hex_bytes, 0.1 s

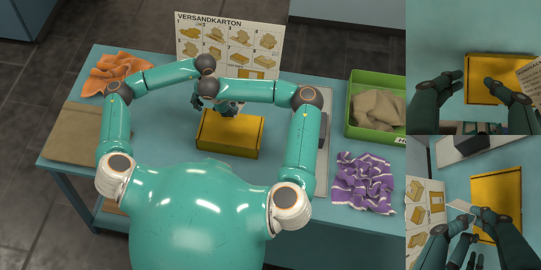R 44 1303 946, 34 89 32, -20 40 -89, 0, tips 0 -5 145, 12 2 146, -12 4 146. L -47 1354 989, -1 100 0, 97 1 -22, 36, tips 0 27 146, 12 -26 147, -12 -26 147. Base. Camera 2287, -4 84 54, 100 5 0

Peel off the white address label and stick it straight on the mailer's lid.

80E7F17DA7E37D98D4FFF800800800800800800800800800800800800800800800B5A800800800800800800800800800800800800
